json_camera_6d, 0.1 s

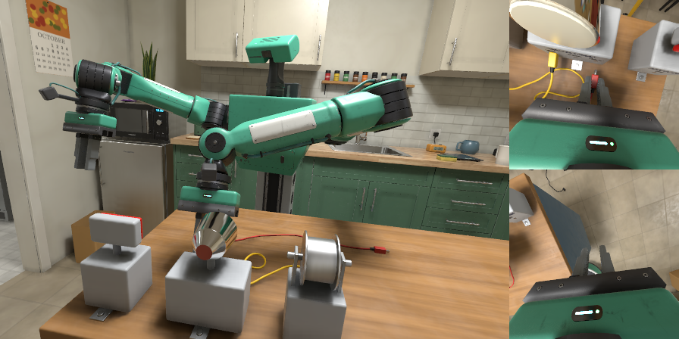R -406 -12 604, -13 99 0, -95 -13 28, 22. L -99 159 483, -12 98 -18, -99 -10 12, 12. Base. Camera 332, 6 -97 -25
{"right": {"position": [-0.406, -0.012, 0.604], "rotation": [-0.277, -0.033, -0.960, -0.952, -0.128, 0.279], "gripper": 0.022}, "left": {"position": [-0.099, 0.159, 0.483], "rotation": [-0.104, -0.193, -0.976, -0.987, -0.097, 0.124], "gripper": 0.012}, "base": [0.000, 0.000, 0.000]}

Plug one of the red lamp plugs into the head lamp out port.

{"right": {"position": [-0.406, -0.012, 0.603], "rotation": [-0.277, -0.033, -0.960, -0.952, -0.129, 0.279], "gripper": 0.022}, "left": {"position": [-0.098, 0.159, 0.484], "rotation": [-0.103, -0.192, -0.976, -0.988, -0.096, 0.123], "gripper": 0.000}, "base": [0.000, 0.000, 0.000]}
